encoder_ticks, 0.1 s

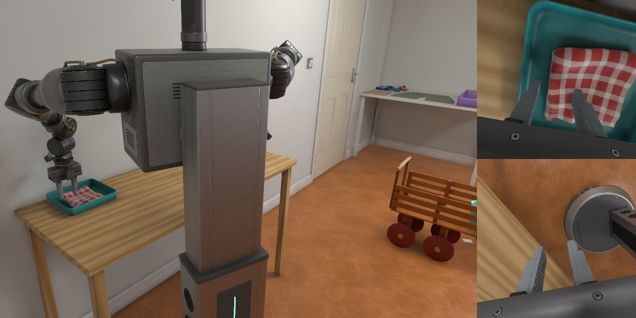R joints 103 48 -146 144 -47 -29 81, 285 -318 163, 0 6 -100, -100 4 0, 30. L joints 81 22 -124 59 -51 8 -26, 617 303 51, 5 2 -100, 34 -94 0, 43. Torso joints 840. Base. Camera -788 381 692, 79 -49 -36, -52 -85 3
3219,2590,383,3683,1514,1721,2970,30,2965,2294,632,2720,1466,2135,1749,43,840,0,0,2048

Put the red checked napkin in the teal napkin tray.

3219,2589,383,3684,1514,1721,2972,30,2971,2300,642,2749,1460,2126,1764,43,840,0,0,2048
